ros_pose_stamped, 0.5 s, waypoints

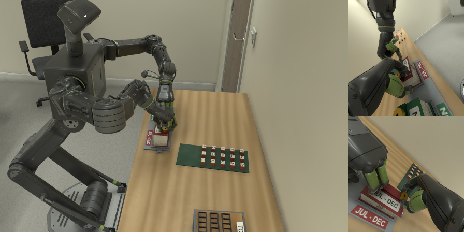R 402 -135 88, 6 1 -100, 100 5 7, 16, tips 14 29 124, 25 61 125, 7 61 124, -10 40 60, -21 40 55. L 374 -21 76, 0 -28 -96, -1 96 -28, 33, tips 15 -23 124, 24 -71 125, 7 -71 125, -10 -40 66, -21 -39 59. Base. Camera 469 -1238 880, -2 84 -55, 100 5 3
right_pose: {position: {x: 0.4024, y: -0.1348, z: 0.0885}, orientation: {x: 0.689, y: 0.724, z: 0.027, w: 0.019}}
right_gripper: {position: 0.0162}
right_thumb: {thumb_x: 0.0137, thumb_y: 0.0294, thumb_z: 0.1237}
right_index: {index_x: 0.0251, index_y: 0.0607, index_z: 0.1251}
right_middle: {middle_x: 0.0065, middle_y: 0.0605, middle_z: 0.1241}
right_ring: {ring_x: -0.0095, ring_y: 0.0401, ring_z: 0.0603}
right_little: {little_x: -0.0209, little_y: 0.0402, little_z: 0.0548}
left_pose: {position: {x: 0.3740, y: -0.0214, z: 0.0759}, orientation: {x: -0.005, y: 0.990, z: -0.139, w: 0.001}}
left_gripper: {position: 0.0334}
left_thumb: {thumb_x: 0.0154, thumb_y: -0.0228, thumb_z: 0.1245}
left_index: {index_x: 0.0240, index_y: -0.0710, index_z: 0.1252}
left_middle: {middle_x: 0.0066, middle_y: -0.0712, middle_z: 0.1255}
left_ring: {ring_x: -0.0102, ring_y: -0.0403, ring_z: 0.0657}
left_little: {little_x: -0.0212, little_y: -0.0393, little_z: 0.0595}
base: {forward: 0.0000, left: 0.0000, turn_left: 0.000}

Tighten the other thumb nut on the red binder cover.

right_pose: {position: {x: 0.4028, y: -0.1354, z: 0.0876}, orientation: {x: 0.874, y: 0.484, z: 0.016, w: 0.030}}
right_gripper: {position: 0.0010}
right_thumb: {thumb_x: 0.0197, thumb_y: 0.0603, thumb_z: 0.1107}
right_index: {index_x: 0.0208, index_y: 0.0437, index_z: 0.1181}
right_middle: {middle_x: 0.0054, middle_y: 0.0473, middle_z: 0.1180}
right_ring: {ring_x: -0.0105, ring_y: 0.0412, ring_z: 0.0561}
right_little: {little_x: -0.0211, little_y: 0.0410, little_z: 0.0522}
left_pose: {position: {x: 0.3729, y: -0.0198, z: 0.0682}, orientation: {x: -0.005, y: 0.992, z: -0.129, w: -0.004}}
left_gripper: {position: 0.0333}
left_thumb: {thumb_x: 0.0156, thumb_y: -0.0231, thumb_z: 0.1249}
left_index: {index_x: 0.0243, index_y: -0.0706, index_z: 0.1254}
left_middle: {middle_x: 0.0070, middle_y: -0.0711, middle_z: 0.1264}
left_little: {little_x: -0.0210, little_y: -0.0394, little_z: 0.0591}
